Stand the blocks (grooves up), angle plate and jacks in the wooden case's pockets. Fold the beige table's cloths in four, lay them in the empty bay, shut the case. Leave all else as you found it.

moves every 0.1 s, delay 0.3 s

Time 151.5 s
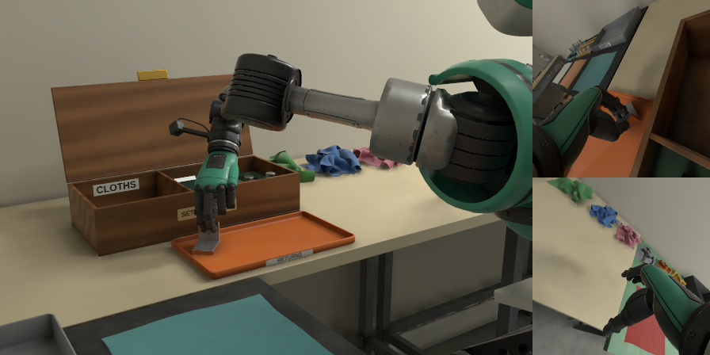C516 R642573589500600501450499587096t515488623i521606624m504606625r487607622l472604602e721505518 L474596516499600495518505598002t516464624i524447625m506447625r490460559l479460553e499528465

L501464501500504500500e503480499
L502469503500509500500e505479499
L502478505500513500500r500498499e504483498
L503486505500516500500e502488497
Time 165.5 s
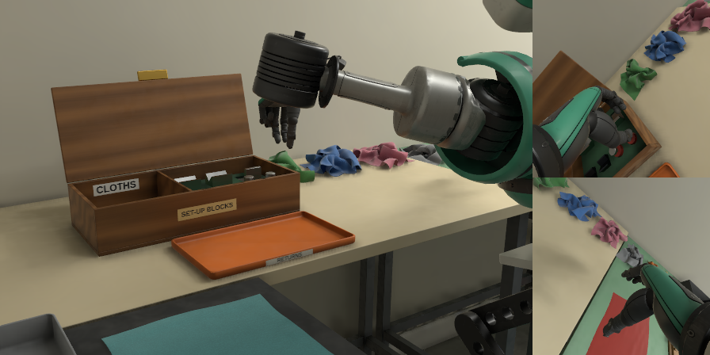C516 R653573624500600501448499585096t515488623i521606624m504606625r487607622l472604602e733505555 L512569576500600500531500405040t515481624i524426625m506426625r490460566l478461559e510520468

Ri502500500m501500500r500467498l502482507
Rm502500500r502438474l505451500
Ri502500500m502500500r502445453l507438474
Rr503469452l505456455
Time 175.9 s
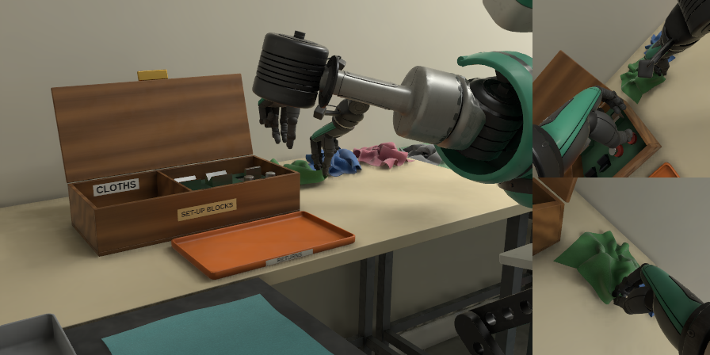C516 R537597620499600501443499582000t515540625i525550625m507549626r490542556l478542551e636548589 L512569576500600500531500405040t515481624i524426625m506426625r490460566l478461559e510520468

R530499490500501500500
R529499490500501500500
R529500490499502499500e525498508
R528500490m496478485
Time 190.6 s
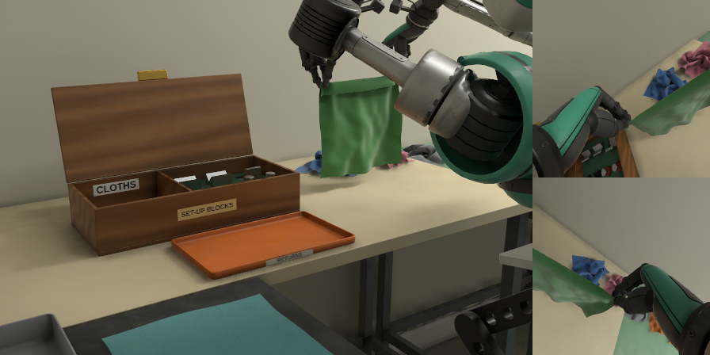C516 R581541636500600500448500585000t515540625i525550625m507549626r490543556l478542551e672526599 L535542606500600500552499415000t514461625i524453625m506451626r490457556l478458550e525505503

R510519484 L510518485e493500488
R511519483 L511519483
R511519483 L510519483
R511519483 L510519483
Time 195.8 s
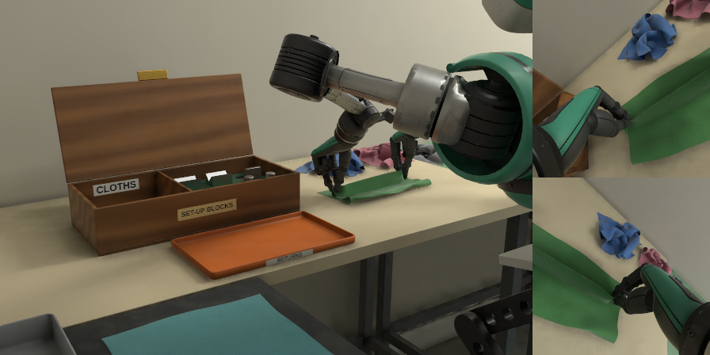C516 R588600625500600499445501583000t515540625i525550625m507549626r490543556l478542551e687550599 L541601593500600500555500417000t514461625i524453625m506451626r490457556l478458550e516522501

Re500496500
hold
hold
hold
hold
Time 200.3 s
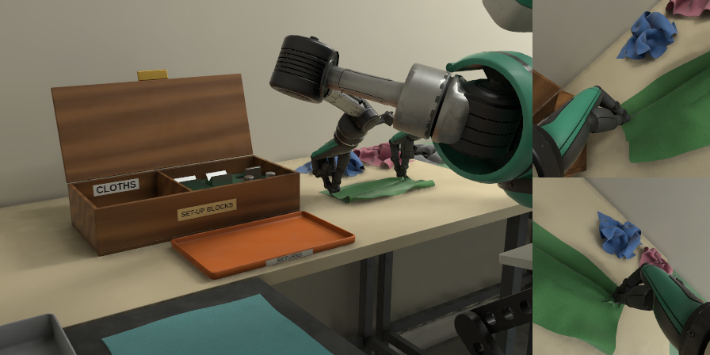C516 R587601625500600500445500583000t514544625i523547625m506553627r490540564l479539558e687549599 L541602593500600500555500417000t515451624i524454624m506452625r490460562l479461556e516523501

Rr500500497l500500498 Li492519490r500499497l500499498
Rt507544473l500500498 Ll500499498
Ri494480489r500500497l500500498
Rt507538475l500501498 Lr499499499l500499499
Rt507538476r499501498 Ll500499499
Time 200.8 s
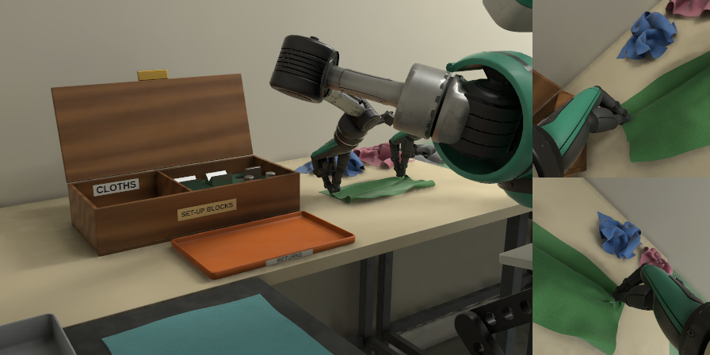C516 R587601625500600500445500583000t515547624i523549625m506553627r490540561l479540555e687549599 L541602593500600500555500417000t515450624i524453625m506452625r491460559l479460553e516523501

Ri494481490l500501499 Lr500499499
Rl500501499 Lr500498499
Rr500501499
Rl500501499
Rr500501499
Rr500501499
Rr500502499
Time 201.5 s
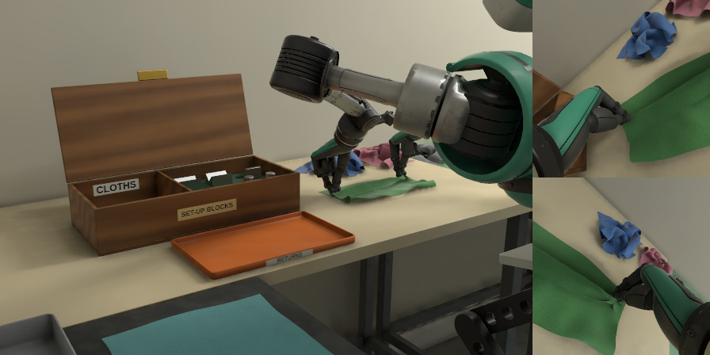C516 R587601625500600500445500583000t515552623i524549625m506549625r490542557l478542551e687549599 L541602593500600500555500417000t515451624i524454624m506452625r490457556l478459551e516523501

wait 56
R500496500t506536477i494482490m498483488 L500495500t506463477i492517491m498518488
R500492500500498500500t503519489i498494497m499493494r500499502l501499502 L500491501500502500500t503479489i496507496m499508494r500501502l500501501
R499486501500496500500t500491500i500507500m500508499r500499505l501499503 L500486502500505500500t501506499i499491501m500491500r500501504l501501503
R499485502500494500500t500475502i500513500m501515500r500497509l501498507 L500486503500508500500t501518501i500485501m501486500r500502509l501502507
R499488502500490500500t500477502i501514500m501515501l501498506 L499490503501512500500t501520502i500482501m501484501
R499495502500486500500t500478503i501512500m501512502l500499504 L499496503501516500500t501522503i500486501
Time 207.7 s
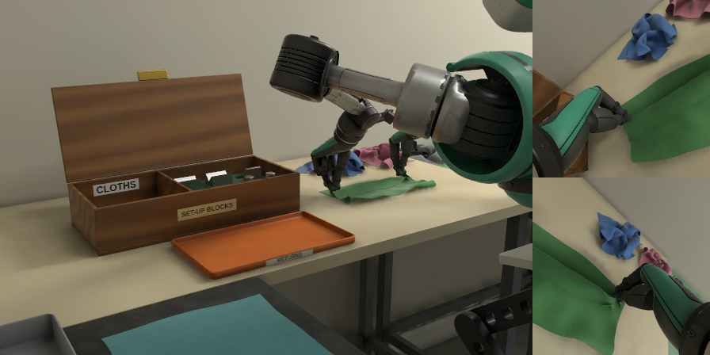C516 R587600625500600500444500583000t515552623i524549625m506550624r490543556l478542551e687549599 L541601593500600500555500416000t515450624i524453625m506452625r490457556l478459551e516522501

R499499501500484501500i499506500r500500502l500500502 L500499503500518500500i500493500r500500502l500500502e497499493
R500500501500484501500 L500499504500518500500
R500499501500484500500l500500501 L500499504500518500500l500500501
R499499502500484500500 L500499504501519500500
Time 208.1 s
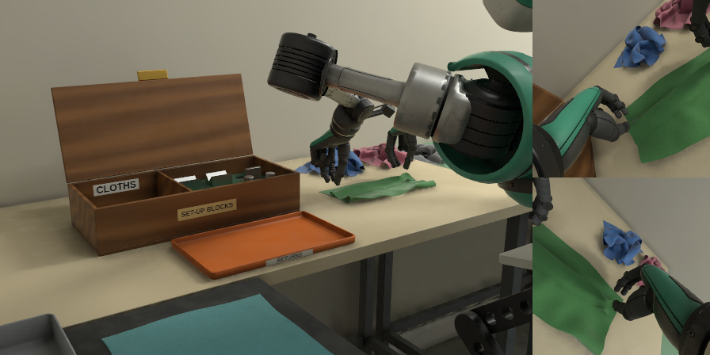C516 R587595626500600500434500575019t515531624i525564625m506565625r490540565l479539558e689548599 L541597594500600500541500409017t515468625i524436625m506435625r490459565l479461558e515522498

R499499501500484500500 L500499503500519500500
R500499501500484500500 L500499503500519500500
R500499501500484500500e502497500 L500499504500518500500
R499499501500484501500 L500500504501518500500
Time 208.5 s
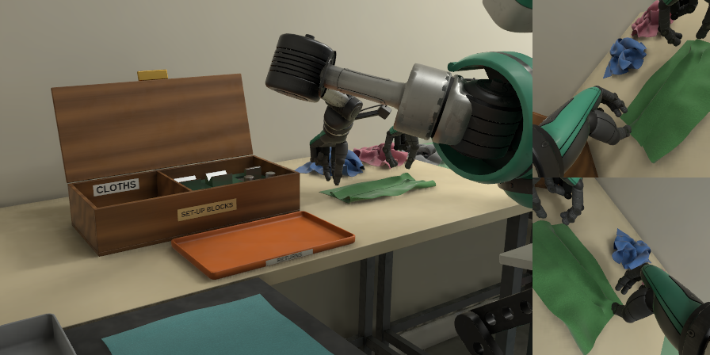C516 R586595626500600500419500558023t515528624i523566625m506566625r490540566l479539559e691548598 L541597596500600500516500401024t515473624i524434625m506434625r490459566l479461559e514522496

R499499501500484501500 L500499504501518500500e499507501
R499499501500483500500 L499499503500519500500e499508501
R499500501500483500500 L500499503500519500500
R500500501499484500500 L500501503500519500500
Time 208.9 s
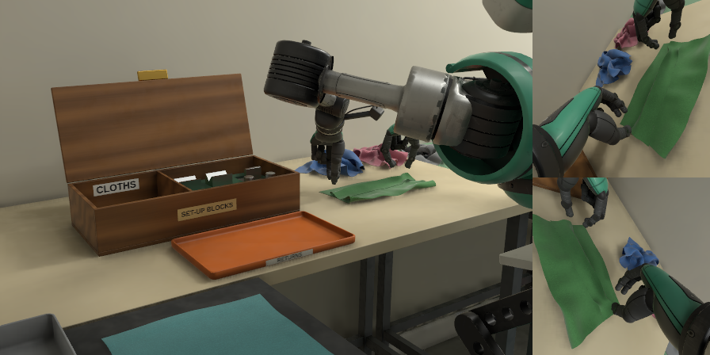C516 R586595627500600500408500538024t515528624i523566625m506566625r490540566l479539559e691547598 L541597597500600500490500400024t515473624i524434625m506434625r490459566l479461559e513525496

R500499501499484500500 L500499504500518500500
R499499501500484500500 L500499503500519500500
R499500501500484500500 L500500503500519500500
R499499501500484500500 L500500503500519500500
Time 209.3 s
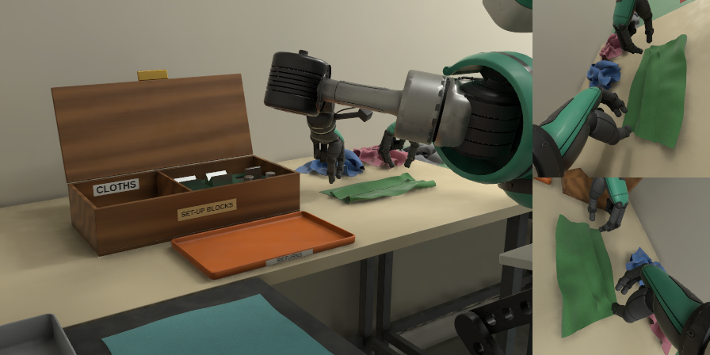C516 R586595627500600500401500516024t515528624i523566625m506566625r490540566l479539559e690548598 L541597599500600500465500406024t515473624i524434625m506434625r490459566l479461559e513529497

R499499501500483500500 L501499504500518500500e506508513
R500499501500483500500 L500499504500518500500e507507514
R500499501500484500500 L500499503501518500500e507507514
R500500501500485500500 L500501503500518500500
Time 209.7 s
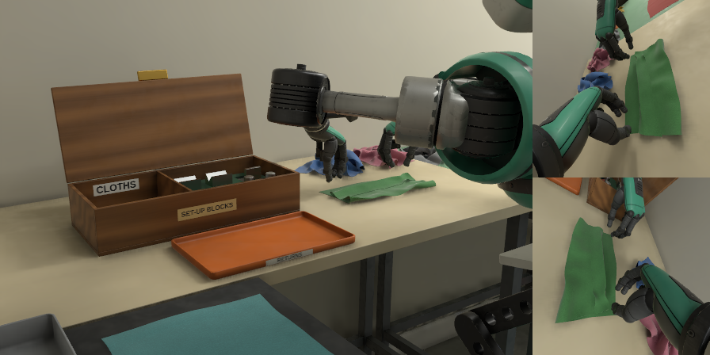C516 R586595628500600500400500494024t515528624i523566625m506566625r490540566l479539559e686550599 L541596600500600499442500419024t515473624i524434625m506434625r490459566l479461559e514535500

R499499501500487500500 L500500503500516500500
R499499501500489500500 L500500503500513500500
R500500500500492500500 L500500501500508501500
R500500500500495500500 L501499500500505501500
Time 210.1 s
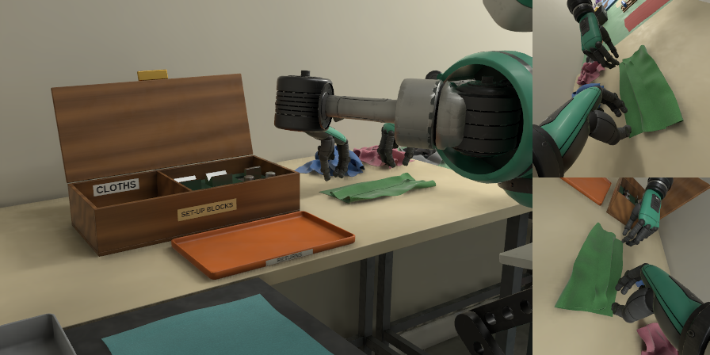C516 R585595628500600500404500472024t515528624i523566625m506566625r490540566l479539559e681550599 L542596602500600500423500436024t515473624i524434625m506434625r490459566l479461559e517538506

L500499500
L500499500500501500500
L500500500
hold
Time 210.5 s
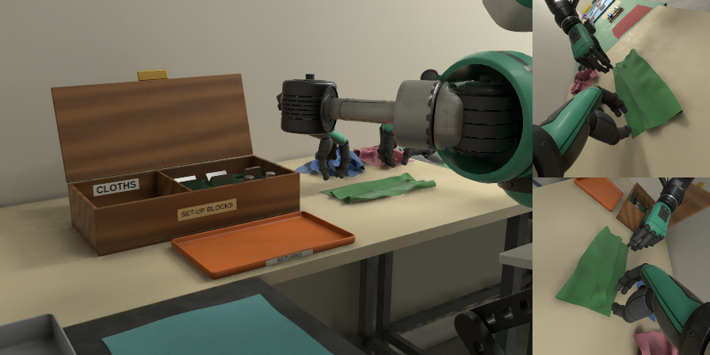C516 R585595629500600500408500461024t515528624i523566625m506566625r490540566l479539559e678551599 L541596602500600500415500447024t515473624i524434625m506434625r490459566l479461559e519540509

hold
R501501500 L500501500
R501503501500499500500 L500503500
R501507501500498500500 L500507500
R501511502500497500500 L499511500
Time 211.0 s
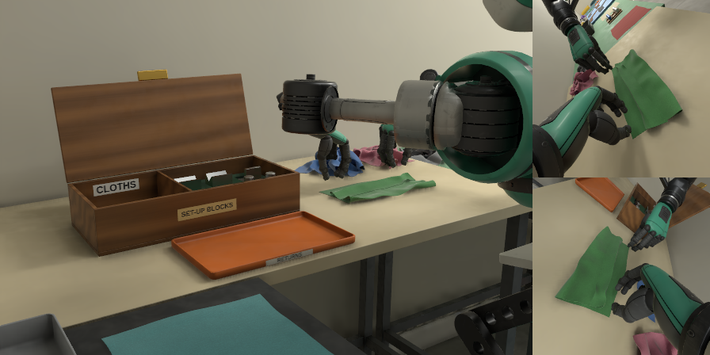C516 R585595629500600500408500460024t515528624i523566625m506566625r490540566l479539559e678551599 L542596603500600500415500447024t515473624i524434625m506434625r490459566l479461559e520540510

R502513502500496500500 L499513500
R502512502500496500500 L499512500
R501509502500497500500 L500508500
R500505501500498500500 L500505499
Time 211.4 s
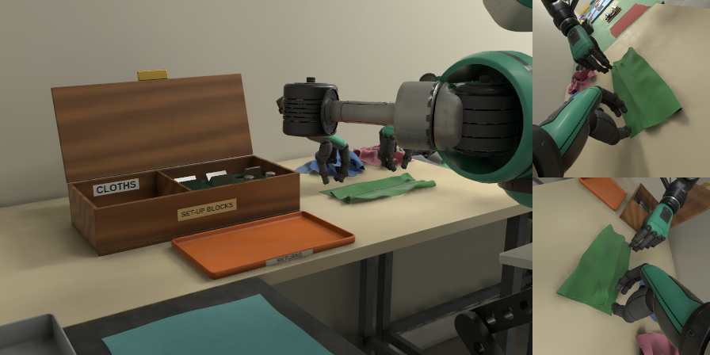C516 R586599629500600500410500457024t515528624i523566625m506566625r490540566l479539559e677552599 L541600603500600500415500447024t515473624i524434625m506434625r490459566l479461559e520541510

R500502501 L500502499
hold
hold
hold
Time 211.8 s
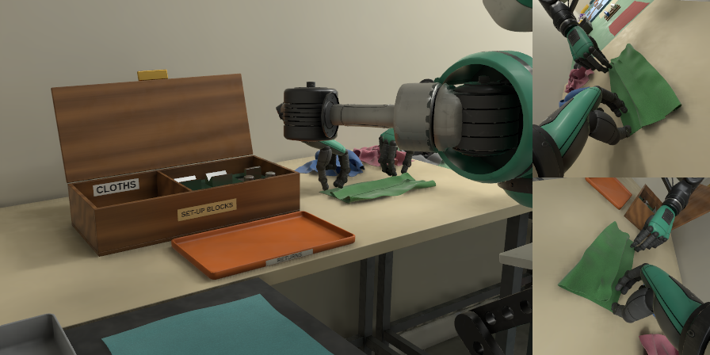C516 R586602630500600500411500454024t515528624i523566625m506566625r490540566l479539559e675554599 L541603603500600500415500447024t515473624i524434625m506434625r490459566l479461559e520543510

R500500499 L500500500
R500501499 L500502500
R500503500 L500503500
R501503500 L500503500
R500503500 L500503500
R500503500 L500503500
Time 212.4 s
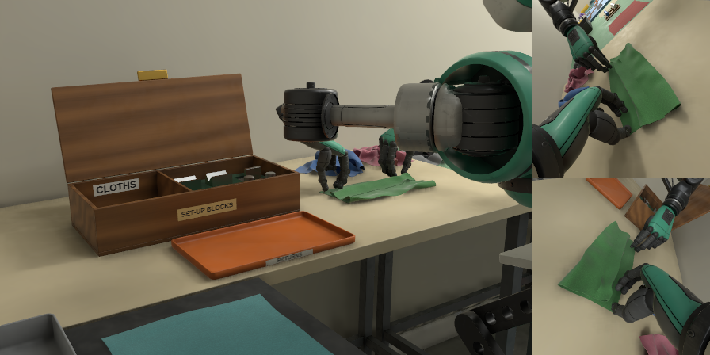C516 R586602630500600500411500454024t515528624i523566625m506566625r490540566l479539559e675554599 L541604603500600500415500447024t515473624i524434625m506434625r490459566l479461559e520543510

R500503500t500505500i500497500m500496500 L500504499t500494500i500505500m500505500
hold
R500502500i500497500m500495500 L500504500i500505500m500505500
Rt500504500i500497500m500495500 Lt500495500i500505500m500505500
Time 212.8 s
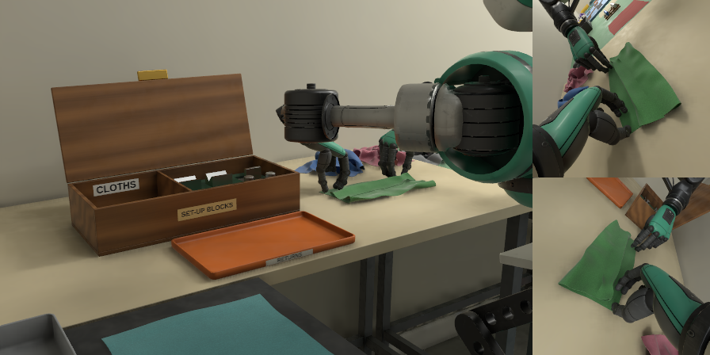C516 R586604630500600500411500454023t515528624i523566625m506566625r490540566l479539559e675555599 L541604603500600500415500447024t515473624i524434625m506434625r490459566l479461559e520544510

R500503500t500504500i500497500m500495500 Lt500495500i500505500m500505500
Ri500496500m500495500 Lt500494500i500505500m500506500
R500504501t500504500i500496500m500495500 Lt500493500i500506500m500501500
Rt500504500i500496500m500494500 Lt500493499i500506500m500501499
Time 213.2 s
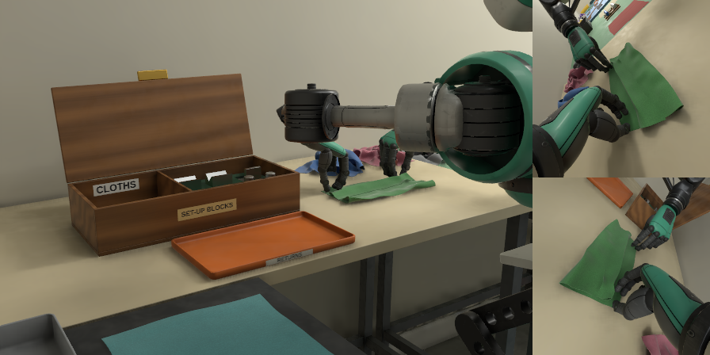C516 R586604630500600500411500454014t515533624i523562625m506561625r490540566l479539559e675555599 L541604603500600500415500447014t515468625i524440626m506439626r490459566l479461559e520544511

Rt500504500i500496500m500499499 Lt500492499i499507499
Rt500505500i500496500 Lt500491499i499506499
Rt500505500i500496500 Li499502499
Rt500505500i500495500 Lt501494499
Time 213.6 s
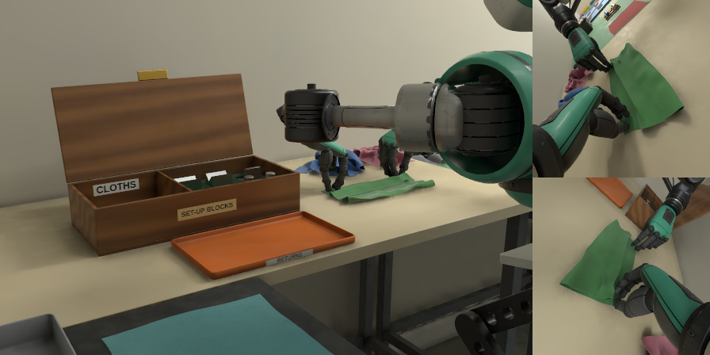C516 R586604630499600500411499454006t515537624i524557625m507557626r490540566l479539559e675555599 L541604603500600501415500447005t515462625i525445626m506440626r490459566l479461559e520544511

Rt500506500i500495500 Li499503499
Rt500506500i500495500m499500500 Lt502484493i498510497m500507497r500500499l500500499
R500504500t500501499i500495499 Lt505470484i495518493m499515493r500500497l500500497
Rt502517493i498492497m499492497r500500499l500500499 Lt506463476i494522489m499519490l501500497
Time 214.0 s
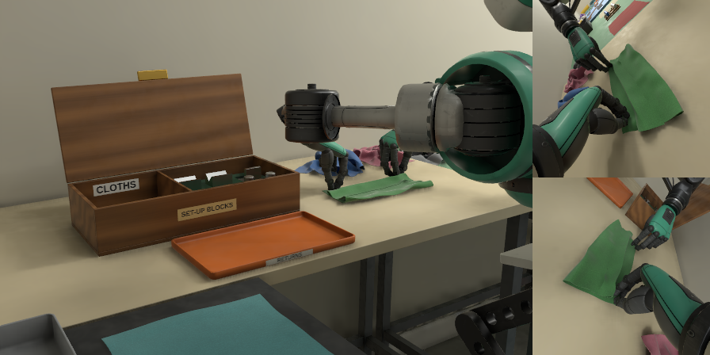C516 R586604630500600500411500454000t515541625i524553625m507559625r490540566l479539559e675555599 L542604603500600500415500447000t514456625i524447626m506441625r490459566l479461559e520544511

Rt504534484i495484493m499482492r500500497l500500497 Lr500500497
Rt506544475i492479489m499478489l501500497 Lt505471481i493514493m500516491r500500497l501499498
Rt507539477m500482490r500500497 L499503499t506475483i495515492m502511493l500500498
Rr500500497l501501498 Li495516491m502511494r500500497l500500498
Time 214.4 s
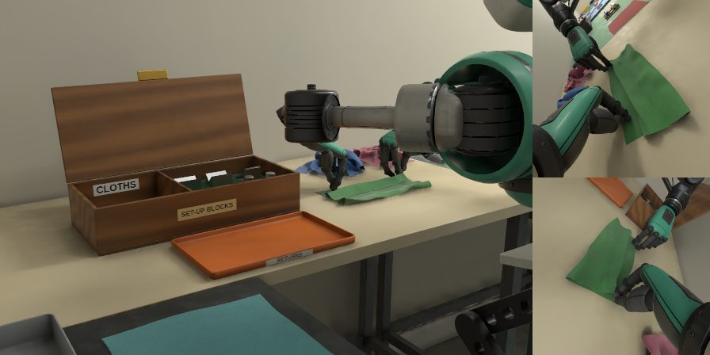C516 R586604630500600500411500454000t514547623i524549625m506556624r490540565l479539559e675555599 L541605603500600500415500447000t515444619i524456623m504448622r490459563l479461557e520544511

Rt507534478l500500498 Lr500500497l500500498
Rt506534478m500482490r500500497l500500498 Lm502509495l500499498
Rr500500497l500500498 L499503500t507478485i495516491m501504498r500499497l500499498
Rl500501498 Ll500499498
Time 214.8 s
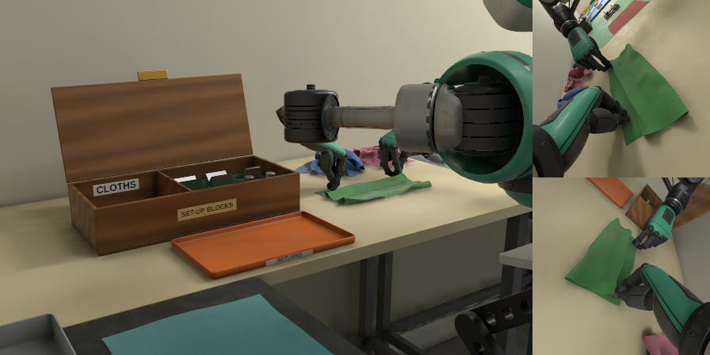C516 R586604630500600500411500454000t514554622i524547624m504553623r490540561l479540556e675555599 L541604603500600500415500447000t513441618i523455624m503453620r490460560l479461554e520544510

Rt506534478i492481490r500501498l500501498
Rr500501498l500501498 Lt507481487i495515492r499499499l500499499
Lt507482487
Ri491480489r499501499l500501499 Lr499498499
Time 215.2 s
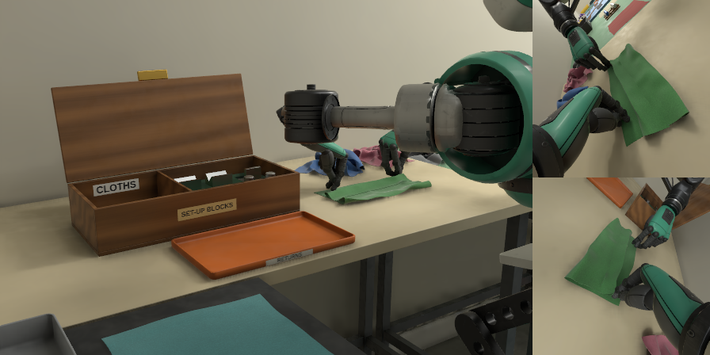C516 R586604630500600500411500454000t516554622i524547625m506552624r490540558l479540553e675555599 L541605603500600500415500447000t513437616i522455623m504456618r490459557l478459552e520544511

hold
Rr499501499
Rr500502499
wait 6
R501500500 L499501500
R501497500i491481490 L500498500t507483488
R500493500t503519488i495490495m499492494r500499502l500499501 L500495500t505496497i498505497m501496501r500501502l500501501
R499490499t500490500i499508500m500509500r500499504l501498505 L501492500t503523506i502487502m502482505r500501504l501501503
R499491498t500471503i499524501m500516501r500496507 L502494501t502536508i501474502m502471507r501503507l501502507
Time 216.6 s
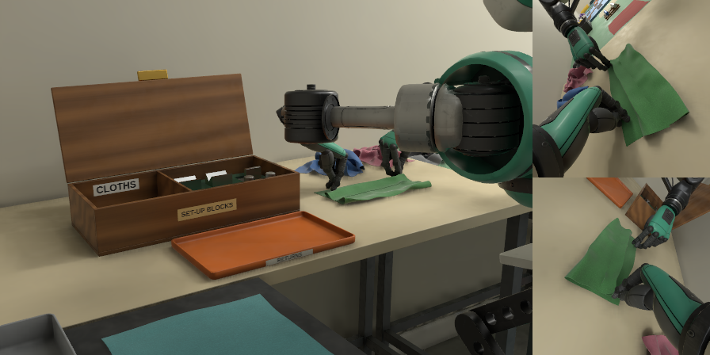C516 R586604630500600500411500454000t516554622i525547625m506552624r490543556l478542551e675555599 L541605603500600500415500447000t513436616i523455623m504456618r489457556l478458551e520544511

R498494498t500466503i501523501m501520502r500498507l501499507 Lt500542509i501474502m502471508r500502508l501501505
Rt500466505i502520503m501518503r500499505l500499504 L502500501m501473510
Ri500510500r500501503 Lt499542512i503473505m500473510r500500502l500500502
Rr500500502l500500501 Lt498540513m500473510r500500501
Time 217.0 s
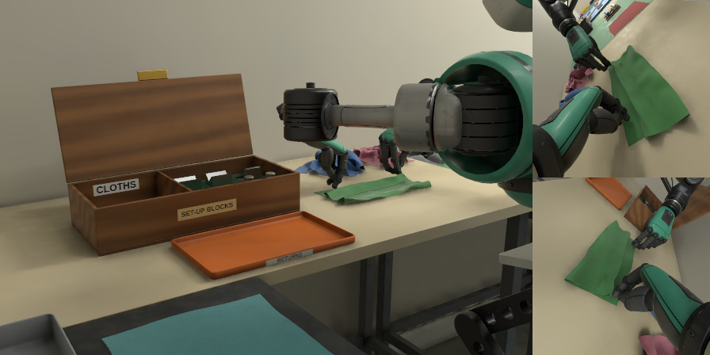C516 R586601630500600500411500454000t515553619i523550623m505557623r490541560l479540555e676554599 L542602603500600500415500447000t516438614i523453622m505454616r490459560l479460554e520543510

Lt498541512i504472507l500500502
Ri499501500 Lt497540511i504475507m500475509r500500501
Li505475508m500476510l500501501
Lt496541510m500477510
